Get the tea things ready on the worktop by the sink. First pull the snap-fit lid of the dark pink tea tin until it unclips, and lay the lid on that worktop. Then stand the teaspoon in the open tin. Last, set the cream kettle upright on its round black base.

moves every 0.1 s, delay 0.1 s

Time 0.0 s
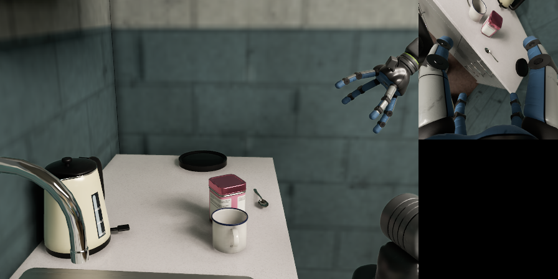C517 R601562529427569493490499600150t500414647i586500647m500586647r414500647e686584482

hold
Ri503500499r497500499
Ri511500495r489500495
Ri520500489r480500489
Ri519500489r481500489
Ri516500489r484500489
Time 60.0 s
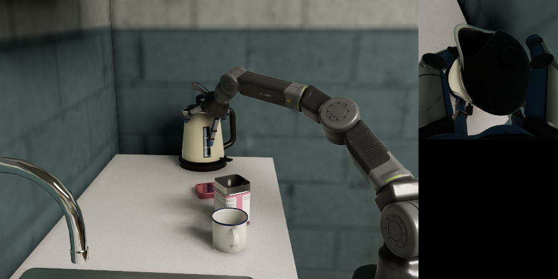C517 R496594621460566563589510545119t500434647i590500645m500569647r403500642e587570520

Rt500498500m501501500r502500501
R501502500500500499500t500498500m501501500r503500502
Rt500497500i502500499m501502500r498500499
Rt500489500i512500494m501509500r495500497
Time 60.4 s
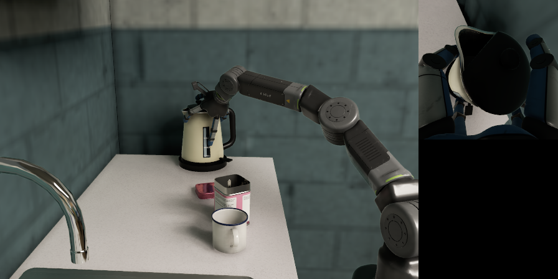C517 R496594621460566563589510545124t500432647i590500645m500572647r403500642e587570520

Rt500489500i517500491m500509500r490500493
Rt500491499i516500490
Ri511500492r490500492
Ri504500496r491500493
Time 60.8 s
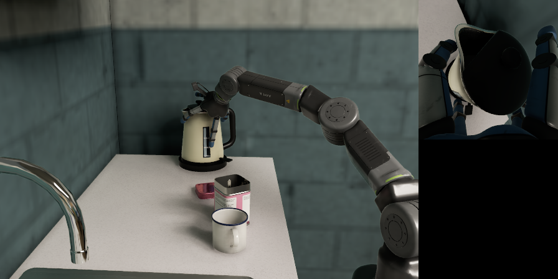C517 R496594621460567563589510545145t500420647i606500636m500581647r397500638e587570520

Rt500499500r493500494
Ri504500497
Rr495500496
Ri505500496
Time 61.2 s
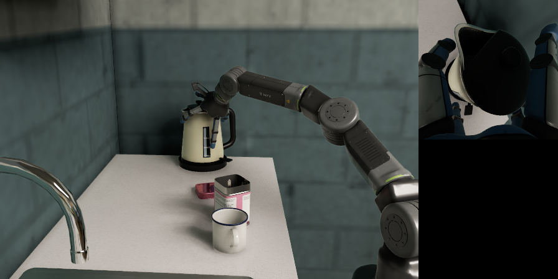C517 R496595621460567563589510545147t500418647i607500636m500581647r389500633e587570520

Ri504500496
R502497496t500496500i504500496m500505500
R506493490e513484494
R512487481i502500498e523473489
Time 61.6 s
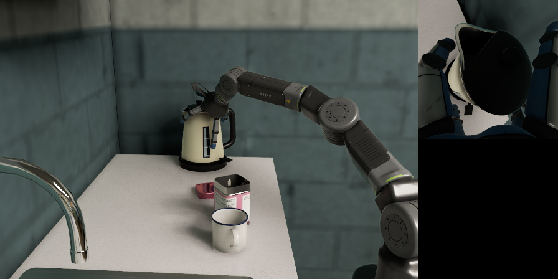C517 R496595621460567563589510545150t500417647i610500633m500583647r386500629e587570520

R518482472
R522478466
R524476462i502500498
R524477462
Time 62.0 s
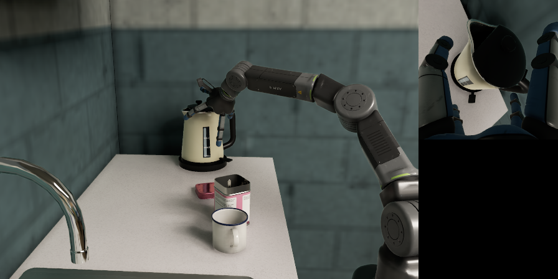C517 R503588610460566564589509545150t500414647i609500634m500586647r386500629e600556513

R523477463i503500497e529468469
R520481468e522473471
R516485475i505500496
R510491484
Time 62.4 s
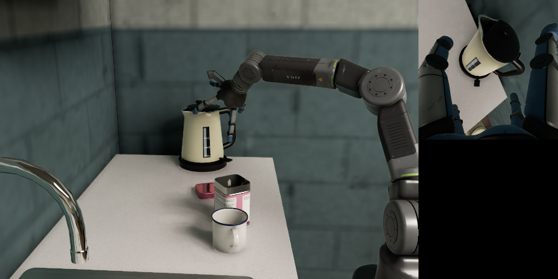C517 R510581599460566564589510545150t500414647i607500636m500586647r386500629e608547505

R505495492i505500496
Ri504500496
Ri504500497
hold
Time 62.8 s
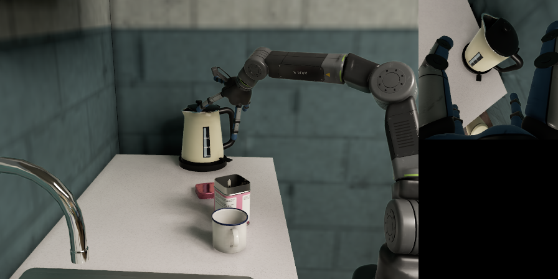C517 R512578595460567563589510545150t500414647i612500632m500586647r386500629e611544501

hold
hold
hold
hold
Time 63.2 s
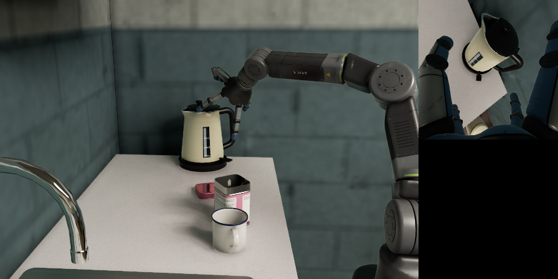C517 R512578595460567563589510545150t500414647i614500629m500586647r386500629e611544501

hold
hold
hold
hold
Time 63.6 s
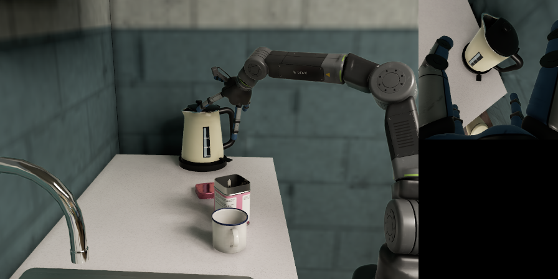C517 R512578595460567563589510545150t500414647i615500629m500586647r386500629e611544501

hold
hold
hold
hold
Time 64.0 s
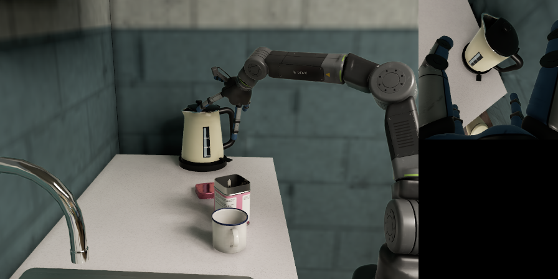C517 R512578595460567563589510545150t500414647i615500629m500586647r386500629e611544501

done
